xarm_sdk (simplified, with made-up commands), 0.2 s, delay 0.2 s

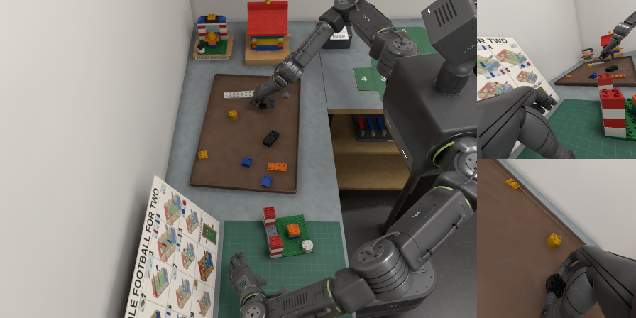R 432 -407 33, 0 0 -100, 96 -30 0, 17, tips 14 18 91, 14 57 92, 5 38 53, -8 34 48, -18 34 43. L 577 228 66, -28 -51 -81, -56 78 -30, 81, tips 13 10 103, 18 -89 104, 3 -90 105, -11 -90 102, -24 -88 86. Base. Camera 626 634 1093, -5 -61 -79, -99 14 -5
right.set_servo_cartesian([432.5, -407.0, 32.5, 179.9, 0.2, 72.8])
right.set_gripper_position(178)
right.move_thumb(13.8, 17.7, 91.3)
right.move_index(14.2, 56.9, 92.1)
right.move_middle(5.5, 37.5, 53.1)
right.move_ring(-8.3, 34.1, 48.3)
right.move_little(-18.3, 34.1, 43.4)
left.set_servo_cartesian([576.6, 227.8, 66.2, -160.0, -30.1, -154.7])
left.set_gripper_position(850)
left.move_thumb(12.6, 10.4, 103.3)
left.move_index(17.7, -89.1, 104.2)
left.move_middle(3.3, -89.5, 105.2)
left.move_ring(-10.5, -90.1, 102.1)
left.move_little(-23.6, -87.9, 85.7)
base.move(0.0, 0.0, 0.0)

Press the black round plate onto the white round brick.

right.set_servo_cartesian([431.0, -377.5, 37.7, 180.0, 0.2, 73.8])
right.set_gripper_position(18)
right.move_thumb(13.7, 22.2, 89.2)
right.move_index(15.8, 47.1, 88.5)
right.move_middle(5.5, 37.1, 53.7)
right.move_ring(-8.3, 35.1, 47.3)
right.move_little(-18.1, 34.6, 42.8)
left.set_servo_cartesian([576.7, 227.7, 66.0, -160.0, -30.1, -154.7])
left.move_thumb(12.7, 10.4, 103.3)
left.move_index(17.7, -89.0, 104.3)
base.move(0.1, 0.0, 0.0)
